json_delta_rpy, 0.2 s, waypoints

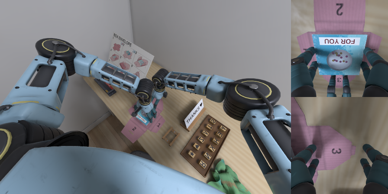R 488 56 27, 6 -2 -100, 93 -36 7, 99, tips 19 -57 131, 19 58 131, -19 58 131, -19 -57 131. L 362 105 51, 0 0 -100, 36 93 0, 100, tips 19 58 132, 19 -58 132, -19 -58 132, -19 58 132. Base. Camera 123 24 582, 54 18 -82, 31 -95 0

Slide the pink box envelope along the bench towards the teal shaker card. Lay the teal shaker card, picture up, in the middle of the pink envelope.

{"right": {"position": {"x": 0.6, "y": -1.3, "z": -2.6}, "rotation": {"roll": 0.8, "pitch": 0.4, "yaw": -0.1}, "thumb": {"thumb_x": 0.0, "thumb_y": -0.2, "thumb_z": 0.0}, "index": {"index_x": 0.0, "index_y": 0.5, "index_z": -0.1}, "middle": {"middle_x": 0.0, "middle_y": -0.4, "middle_z": -0.1}, "ring": {"ring_x": 0.0, "ring_y": -0.8, "ring_z": 0.0}}, "left": {"position": {"x": 3.7, "y": -1.5, "z": -8.5}, "rotation": {"roll": -0.1, "pitch": 0.0, "yaw": -0.1}, "grip": 0.77, "thumb": {"thumb_x": 0.0, "thumb_y": -7.7, "thumb_z": 1.8}, "index": {"index_x": 0.0, "index_y": 13.0, "index_z": 2.4}, "middle": {"middle_x": 0.0, "middle_y": 12.8, "middle_z": 2.5}, "ring": {"ring_x": 0.0, "ring_y": -12.6, "ring_z": 2.5}}, "base": {"forward": 0.1, "left": -0.1, "turn_left": 0.0}}
